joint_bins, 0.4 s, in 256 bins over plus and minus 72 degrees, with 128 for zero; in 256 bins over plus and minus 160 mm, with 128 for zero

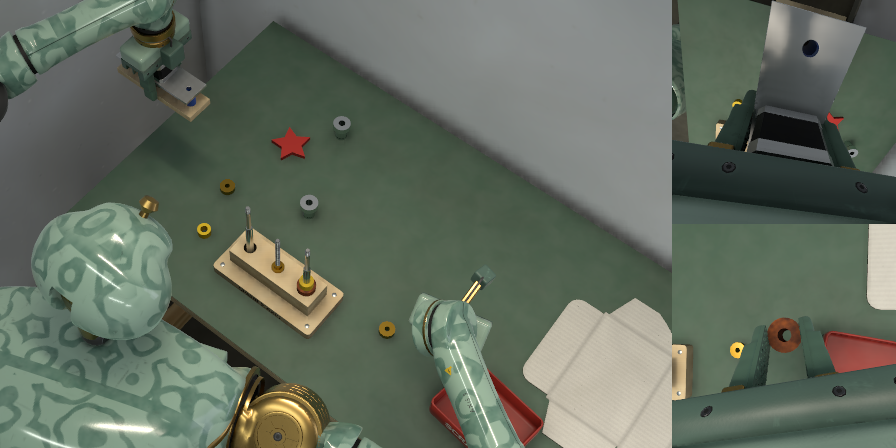R joints 131 104 -121 141 -143 86 23, 403 -409 144, 52 -6 -85, -12 -99 0, 29. L joints 110 21 -87 64 138 -124 -23, 612 151 235, 0 0 -100, 94 -33 0, 48. Torso joints 262. Base. Camera -310 -382 1578, 49 12 -86, 31 -95 4

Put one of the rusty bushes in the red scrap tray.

112 166 143 109 170 107 43 0 128 128 128 128 128 128 128 87 128 128 128 128
